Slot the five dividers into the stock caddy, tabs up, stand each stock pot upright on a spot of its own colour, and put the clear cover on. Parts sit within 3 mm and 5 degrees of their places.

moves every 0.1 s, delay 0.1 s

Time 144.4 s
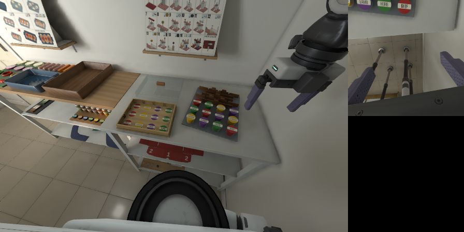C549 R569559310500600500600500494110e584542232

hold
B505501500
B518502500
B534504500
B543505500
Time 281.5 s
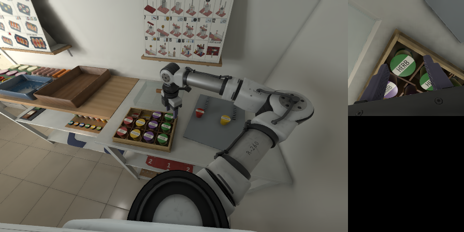C549 R499615356500600500556500417058e572554303

R553499497e522502464
R553500497e520505465
R553500497e517505467
R553500497e515506468
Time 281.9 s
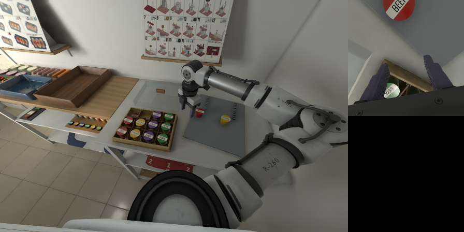C549 R521613355500600500556501417058e581555288

R554500497e512505470
R554500497e510505472
R553500497e508504475
R553500497e507504477
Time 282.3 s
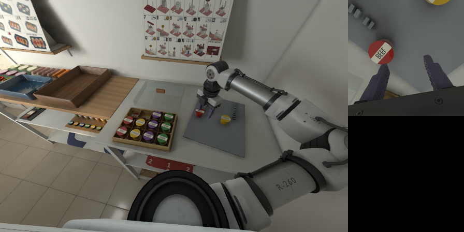C549 R543613354500600500556500417058e587557275

R552500497e505503481
R548500497e504504484
R536500498e503504488
R523500499e501501495
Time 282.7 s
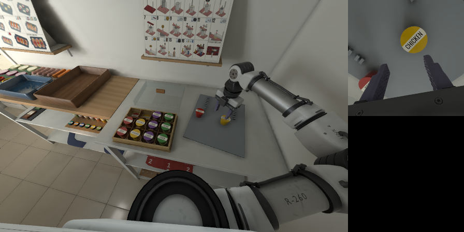C549 R565613353500600500556500417058e589559266

R511500499
hold
R500500500
hold
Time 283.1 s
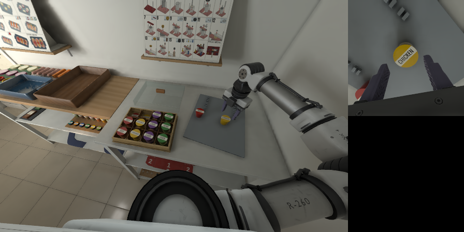C549 R571613352500600500556500417058e590559264

R500501501
R500506500
R500511500
R500517500
R500520501
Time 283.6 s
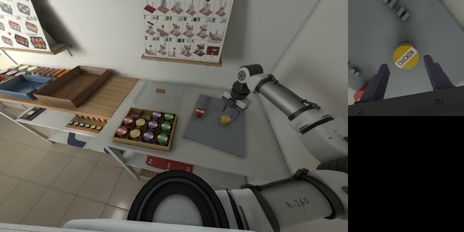C549 R571616352500600500556500417058e590561264

R500518500
R500513500
hold
R500502500
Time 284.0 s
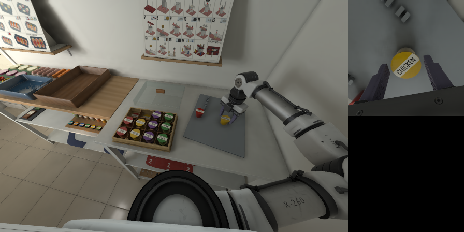C549 R571623353500600500556500417058e591565264

R500500500
R500500500500500500488
hold
hold
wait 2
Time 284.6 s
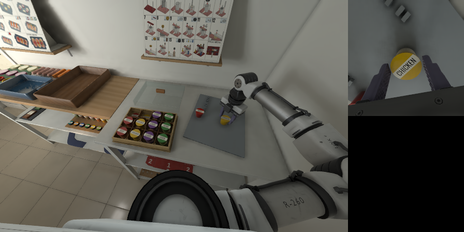C549 R571623353500600500556500417049e591565264

hold
R500495500
R500488500e499491499
R497476500e498485500
R491463501e496480503
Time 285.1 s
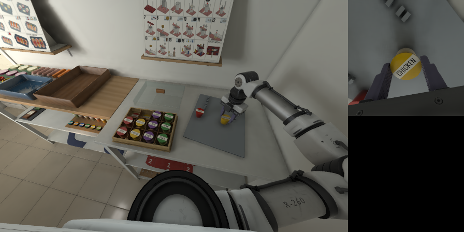C549 R571621353500600500556500417048e591563264

R477464502e495480508
R460478504e494486515
R449493505e494492520
R444500505e493495524
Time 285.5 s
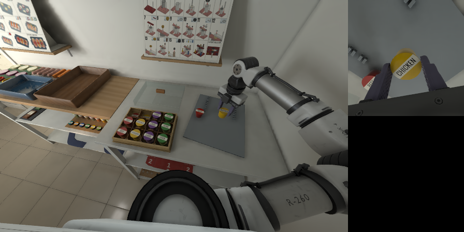C549 R562608354500600500556500417048e589556268

R444501505e491495528
R444501505e490496529
R444501506e487495532
R444501506e485494533
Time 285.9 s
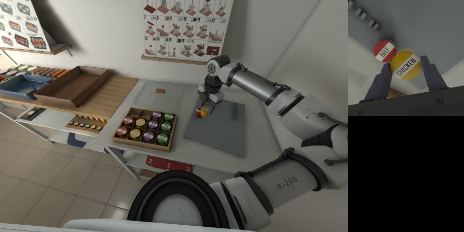C549 R538609356500600500556500417048e585554279

R445502505e483494534
R445502505e480496536
R444501505e477496537
R444501505e474496537
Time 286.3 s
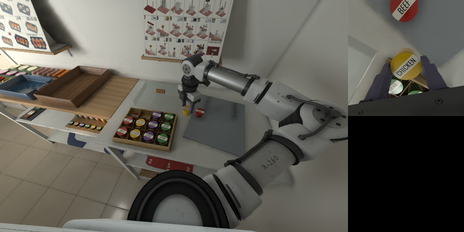C549 R515609358500600500556500417048e578552293

R445501505e471495536
R445501506e468496536
R444501506e466497535
R444501506e463498534
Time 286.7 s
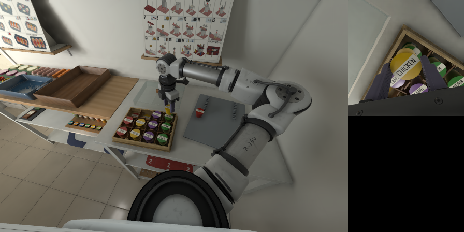C549 R492610360500600500556500417048e565549309

R445501505e461498531
R447500505e461499528
R455500504e465500523
R468500503e475500515
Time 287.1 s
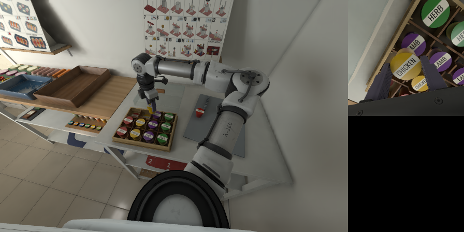C549 R468610362500600500556500417048e549549322

R482500502e486500508
R493500501e495501503
Re500500500
R500500500
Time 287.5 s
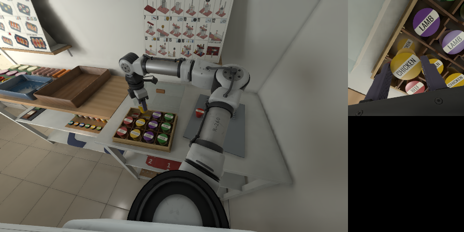C549 R459610363500600500556500417048e541549327

hold
R500504500
R501511500
R501520500
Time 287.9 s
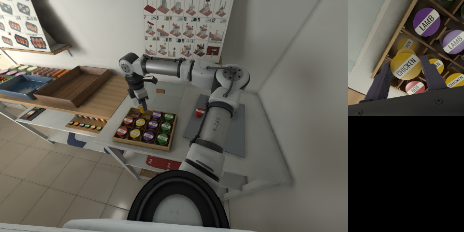C549 R459612363500600500556500417048e541550327

R501527500
R500527500
R500520500e500507502
R500512500500500500510
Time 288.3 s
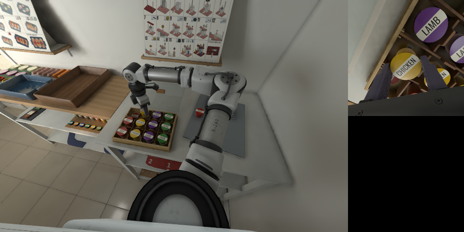C549 R459621363500600500556500417048e542554328

hold
hold
hold
hold
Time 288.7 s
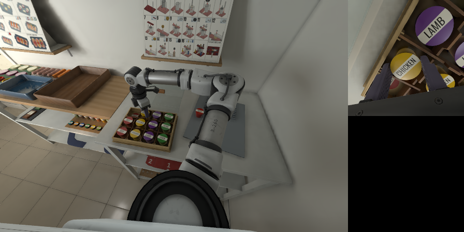C549 R459624363500600500556500417054e542555328

hold
R500496500
R500489500
R508480500
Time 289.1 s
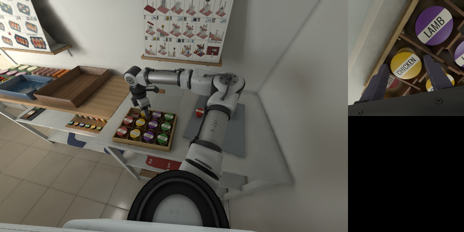C549 R459623363500600500556500417058e542555328

R520473500
R535477501e526488481
R546488502e533493476
R553497502e537500473
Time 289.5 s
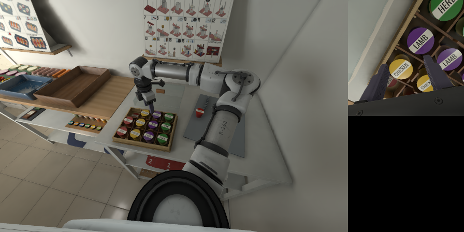C549 R470614363500600500556500417058e548551323

R554501502e536503472
R554501502e534503471
R554500502e531502470
R554500502e528505471
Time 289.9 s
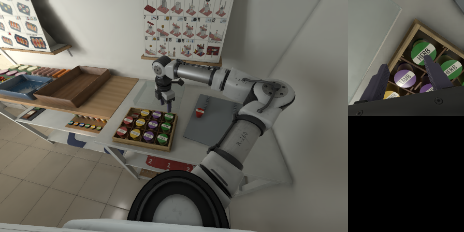C549 R492613364500600500556500417058e563551312

R554500502e525504471
R554500502e523504471
R554500502e520504472
R553500502e518504473
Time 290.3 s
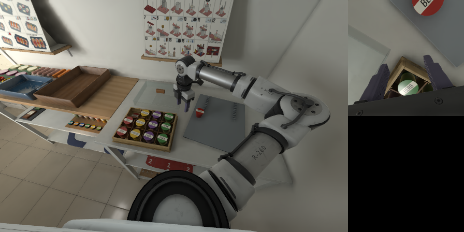C549 R515613365500600500556500417058e574553299

R552500502e515504476
R543500501e511503481
R531500501e507502487
R517500501
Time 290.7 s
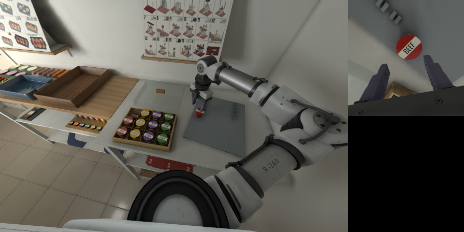C549 R535613366500600500556500417058e581555289

R507500501
hold
hold
R500506500
